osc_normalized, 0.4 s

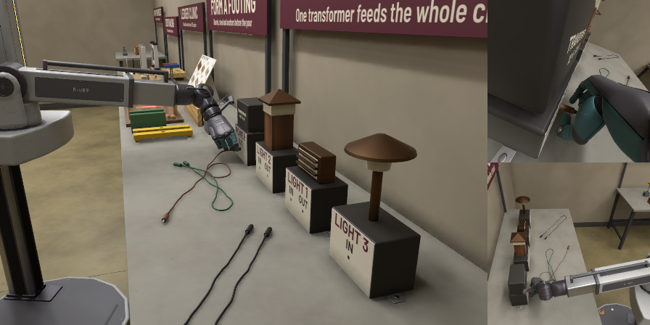R 712 154 882, 36 6 -93, 34 -94 7, 8, tips 17 27 104, 18 67 105, 7 34 79, -8 30 72, -18 30 64. Base. Camera 876 -1189 1309, -10 94 -33, 100 10 -2

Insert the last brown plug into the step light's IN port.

[-0.003, -0.002, 0.012, 0.000, 0.000, 0.000, 0.85, 0.000, 0.000, 0.000, 0.000, 0.000, 0.000, 0.001, 0.007, 0.022, 0.001, 0.007, 0.027, -0.003, 0.005, 0.016, 0.000, 0.000, 0.000]
